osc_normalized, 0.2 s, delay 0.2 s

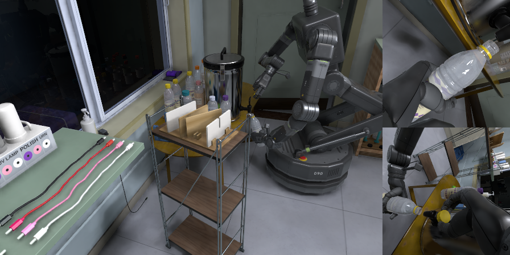R 358 28 594, 47 -15 -87, 29 96 -1, 23, tips 16 28 124, 24 66 125, 7 67 125, -10 43 56, -22 42 51. L 336 21 353, -15 -99 -8, -94 12 32, 28, tips 17 -19 124, 24 -72 128, 4 -52 117, -13 -56 119, -28 -89 109. Base. Camera 534 1560 1278, 13 -85 -51, -99 -12 -6

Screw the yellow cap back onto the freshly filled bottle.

[-0.041, 0.018, -0.005, -0.037, 0.057, 0.201, 0.83, 0.000, 0.000, 0.000, 0.000, 0.000, 0.000, 0.000, 0.000, 0.000, 0.000, 0.000, 0.000, 0.000, 0.000, 0.000, -0.081, 0.020, 0.033, -0.012, -0.052, -0.029, 0.71, 0.000, 0.000, 0.000, 0.000, 0.000, 0.000, 0.000, 0.000, 0.000, 0.000, 0.000, 0.000, 0.000, 0.000, 0.000, 0.000, 0.000, 0.000]
